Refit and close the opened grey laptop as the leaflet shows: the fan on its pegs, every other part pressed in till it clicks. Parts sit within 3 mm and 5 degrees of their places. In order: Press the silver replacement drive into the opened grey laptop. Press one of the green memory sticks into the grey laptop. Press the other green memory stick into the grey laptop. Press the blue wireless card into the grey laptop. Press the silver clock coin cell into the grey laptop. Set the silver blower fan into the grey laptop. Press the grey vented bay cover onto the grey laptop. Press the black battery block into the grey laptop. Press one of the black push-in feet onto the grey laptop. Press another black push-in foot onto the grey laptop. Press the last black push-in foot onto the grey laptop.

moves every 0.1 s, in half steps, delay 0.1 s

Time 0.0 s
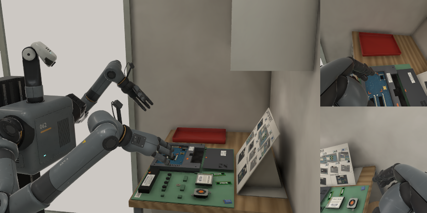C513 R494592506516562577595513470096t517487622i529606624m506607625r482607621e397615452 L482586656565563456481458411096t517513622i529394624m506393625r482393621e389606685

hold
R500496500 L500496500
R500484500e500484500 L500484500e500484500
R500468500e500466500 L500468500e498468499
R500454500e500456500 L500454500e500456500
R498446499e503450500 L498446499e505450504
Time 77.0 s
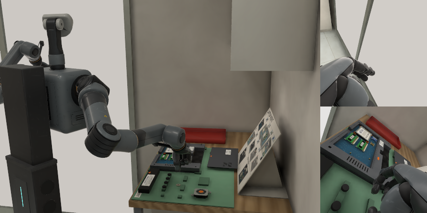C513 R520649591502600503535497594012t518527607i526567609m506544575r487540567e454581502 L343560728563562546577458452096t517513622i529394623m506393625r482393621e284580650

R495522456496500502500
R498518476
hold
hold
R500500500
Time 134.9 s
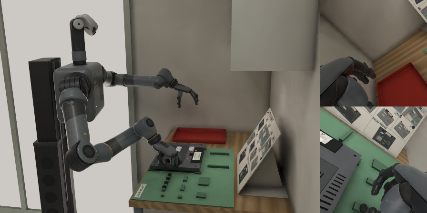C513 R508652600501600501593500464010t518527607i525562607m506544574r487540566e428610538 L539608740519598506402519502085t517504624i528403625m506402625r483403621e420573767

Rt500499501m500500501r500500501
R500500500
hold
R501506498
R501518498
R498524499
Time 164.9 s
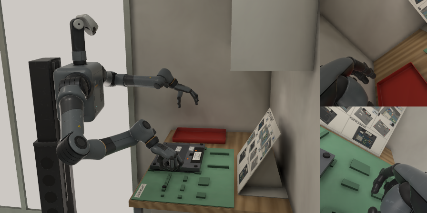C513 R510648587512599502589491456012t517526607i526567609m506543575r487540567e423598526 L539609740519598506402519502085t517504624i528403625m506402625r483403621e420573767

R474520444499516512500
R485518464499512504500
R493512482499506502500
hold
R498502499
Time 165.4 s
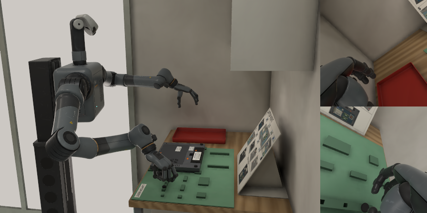C513 R503653571501600501581500442012t517526607i526567609m506543575r487540567e417593522 L539608740519598506402519502085t517504624i528403625m506402625r483403621e420573767

hold
R498502499
R500512500
R498524499
R498524499
R500518500
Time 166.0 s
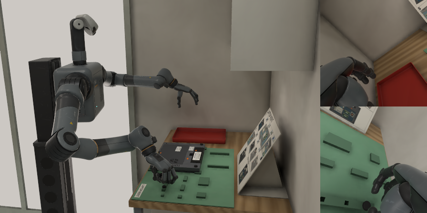C513 R502655571500600501581500442012t517526607i526567609m506543575r487540567e416594523 L539608740519598506402519502085t517504624i528403625m506402625r483403621e420573767

R500514500
R500512500
R500508500
hold
hold
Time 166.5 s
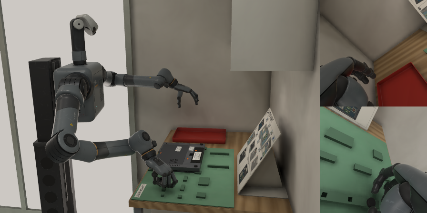C513 R502659571500600501581500442012t517526607i526567609m506543575r487540567e416595524 L539608740519598506402519502085t517504624i528403625m506402625r483403621e420573767

R500500500t500502500i500498500
Rt500504500i500495500
hold
Rt500503500i500495500
Ri500495500
Ri500495500
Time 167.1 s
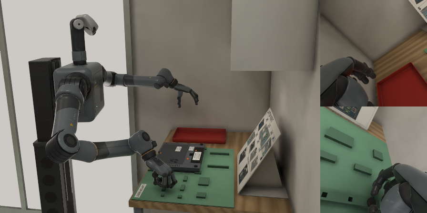C513 R502659571500600501581500442006t517530607i525562609m506543575r487540567e416595524 L539609740519598506402519502085t517504624i528403625m506402625r483403621e420573767

Rt500502500i500495500
Rt500503500i500499500
Rt500501499i500499499
Rt501503498i500497497m500500498r500500498
Rt501503498i500495497m500500497r500500497
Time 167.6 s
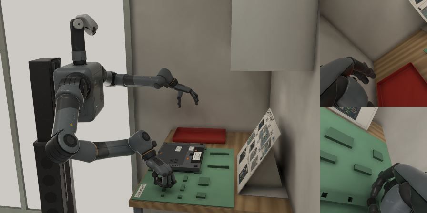C513 R502659571500600501581500442003t517531608i525558609m506543575r487540567e416595524 L539608740519598506402519502085t517504624i528403625m506402625r483403621e420573767

Rt501506498i500494498m500500497
Rm500500497r500500497
Rm500500497r500500497
Ri500494497m500500497r500500497
R500500500m500500497r500500497
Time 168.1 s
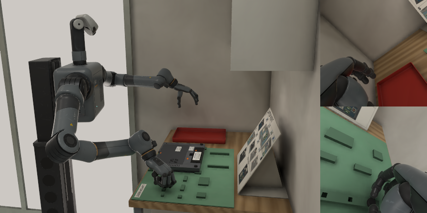C513 R502659571500600501581500442003t517531608i525558609m506544571r487540563e416595524 L539608740519598506402519502085t517504624i528403625m506402625r483403621e420573767

R500494500
R499484502m500500497r500501497
R500476507500498500500
R500474520498494499500
R502474544499488494500m500501498r500501499e516506505
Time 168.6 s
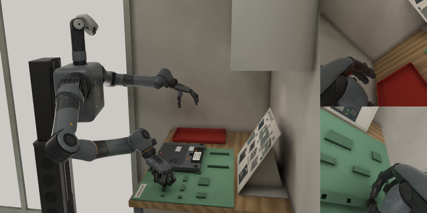C513 R502656572500600501582500442003t517531608i525557609m506544566r487541558e416595523 L539609740519598506402519502085t517504624i528403625m506402625r483403621e420573767

R503476570500482490500e520516513
R502482588500476483500e519528521
R499486602501472478500e515536526
R500488604503470475500e516536529
R501490606505470474500e515534531
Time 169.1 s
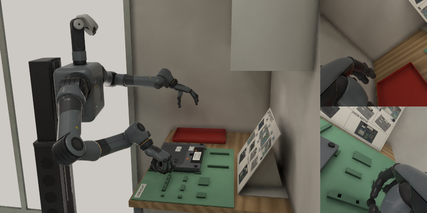C513 R503651591512599501590490458004t517531608i525557609m506545564r487542557e421600527 L539609740519598506402519502085t517504624i528403625m506402625r483403621e420574767

R501494606506470475500e516532532
R501496606507470478500e518530533
R501496606509470482500e524528535
R503496604508470486500e530526537
R503498604504470491500e536526542
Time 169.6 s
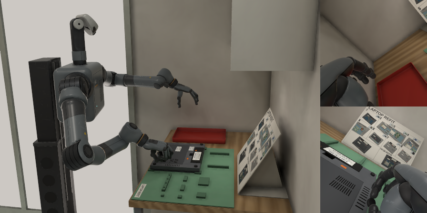C513 R504649619531594512594471483004t517531608i525557609m506545564r487542557e426609537 L539608740519598506402519502085t517504624i528403625m506402625r483403621e420573767

R504498605501470496500e544524548
R506498606499470502500e554520552
R507498605495470506500e560514560
R508500608492470511500e567508567
R508500608486470515500e573502576
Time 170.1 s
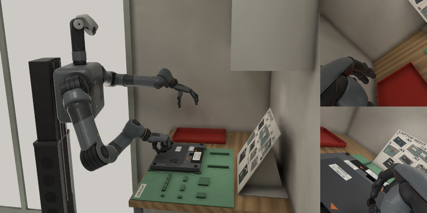C513 R505648648529594520595469509004t517531608i525557609m506545564r487542557e439615551 L539608740519598506402519502085t517504624i528403625m506402625r483403621e420573767

R508500608483470517500e574496585
R508500608481470519500e573486594
R506500609481470519500e568478600
R506502606481470519500e559472601
R504504592484474515500e545472591
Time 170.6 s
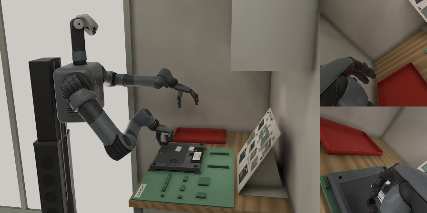C513 R507649677510599510591487538004t517531608i525557609m506545564r487542557e458613575 L539608740519598506402519502085t517504624i528403625m506402625r483403621e420573767

R504504572489480512500e528474573
R504508552495486506500e515482551
R503508532499490502500
R502506514
hold
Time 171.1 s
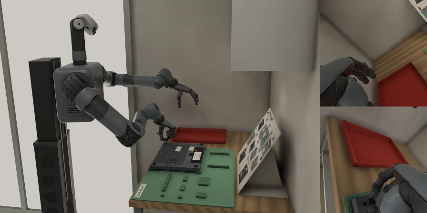C513 R507651695500600500584500554004t517531608i525557609m506545564r487542557e466607593 L539609740519598506402519502085t517504624i528403625m506402625r483403621e420573767

hold
hold
R500506500
R500512500502500501500
R500512497
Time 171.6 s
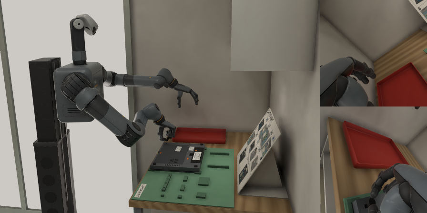C513 R507651696500600501584499555004t517531608i525557609m506545564r487542557e466607593 L539609740519598506402519502085t517504624i528403625m506402625r483403621e420573767

R500510497
R500510500
R500508500
R500506500
R500506500
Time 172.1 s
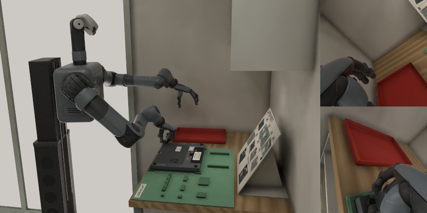C513 R507654696500600502584499555004t517531608i525557609m506545564r487542557e465608593 L539609740519598506402519502085t517504624i528403625m506402625r483403621e420573767

hold
hold
R500506500t502512495i499489494m500500501
R500510500t504519491i499483489r500500501
R501514498t504521489i499481487
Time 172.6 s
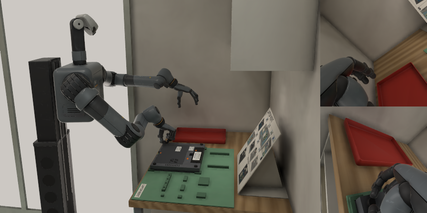C513 R507655696500600502584499555004t517531607i525557609m506545564r487542557e465608593 L539608740519598506402519502085t517504624i528403625m506402625r483403621e420573767

R501520498t504522489i498480487m500500499r500501500
R501522498
R501524498
Rr500500499
hold
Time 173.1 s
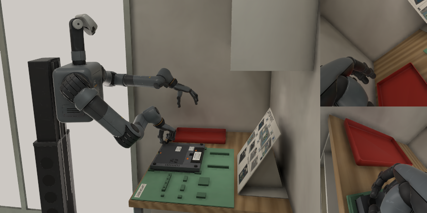C513 R507655696501600502583498555004t517531607i525557609m506545564r486543557e464608593 L539608740520598506402520502085t517504624i528403625m506402625r483403621e420573767

R500516500 L502504504
R500510500
R500504500
R500498500 L503500502
R501498498 L503498500
hold
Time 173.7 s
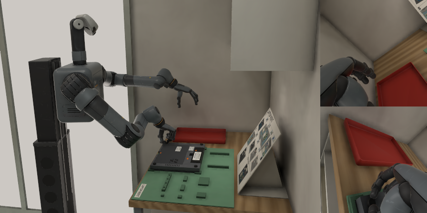C513 R507655696500600502584499555003t517531608i525557610m506545564r486543556e465608593 L539609740519598506402519502085t517504624i528403625m506402625r483403621e420573767

hold
Rt504520489i499482487
hold
Rt503519490i499483488
Rt501510496i499491495
R501502498t500501500i500499500
Rt500499500i500501500
Rt500498500i500502500
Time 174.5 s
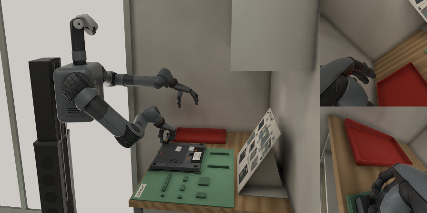C513 R507655696500600502584499555004t517531609i525557610m506545564r486543556e465608593 L539608740519598506402519502085t517504624i528403625m506402625r483403621e420573767

Rt500497500i500503500
R498498499t500496500i500504500
R497490500t500494500i501508500m500499504r500499504
R499480502t501498499i501507499m500499507r500499505
R500464500t501499499m500499507r500499505
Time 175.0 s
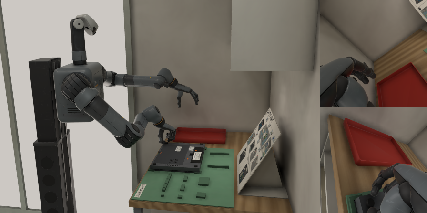C513 R507654695500600502584499555010t517526608i525562610m506544564r486543557e465608593 L539608740519598506402519502085t517504624i528403625m506402625r483403621e421573767

R501448496t501495499i501507499m500500506r500499505e516486495
R499432484501500496500t500489501i501512500m500500505r500499505
R497414470503500492500t499484508i501516508r500499504 L499500502
R495408449507500490500t499484513i501517515 L498500499
R494414431508500489500t500483514i501517514
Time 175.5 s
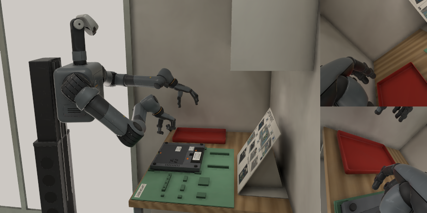C513 R507636691504600504583495555033t517513613i527581615m506543574r487541566e468606589 L539609740519598506402519502085t517504624i528403625m506402625r483403621e420573767

R491428414509500484500t500487508i500509507e491500411
R491442401511500481500i500506502e479500395
R492456392513500480500t500497500e460502383
R490470388514502478500t500498500e440500376
R488484392514502478500
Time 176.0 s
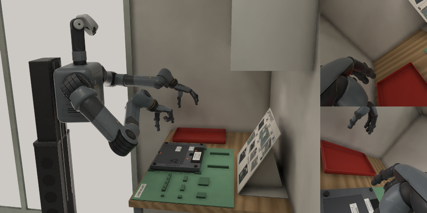C513 R506619667521597515581475553056t517497623i528597625m506543575r487540566e463606564 L539609740519598506402519502085t517504624i528403625m506402625r483403621e420573767

R490496403513500480500
R491506421509500484500
R493514445507500490500
R497514470504500495500
R498508489
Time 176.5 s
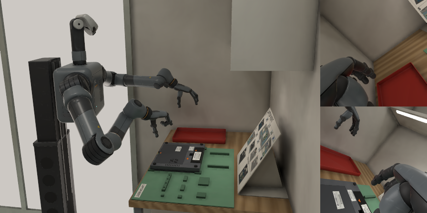C513 R504619647534591523576459550058t516496623i528597625m506543575r487540566e443604539 L539608740519598506402519502085t517504624i528403625m506402625r483403621e420573767

hold
hold
hold
hold
hold
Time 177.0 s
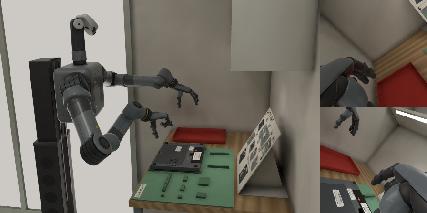C513 R503620645535591524576458550058t516496623i528597625m506543575r487540566e441604537 L539609740519598506402519502085t517504624i528403625m506402625r483403621e420573767

hold
hold
hold
hold
hold
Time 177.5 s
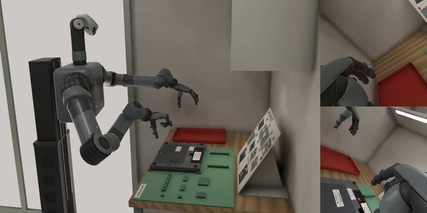C513 R503620646535591524576458550058t516496623i528597625m506543575r487540566e441604537 L539609740519598506402519502085t517504624i528403625m506402625r483403621e420573767

done
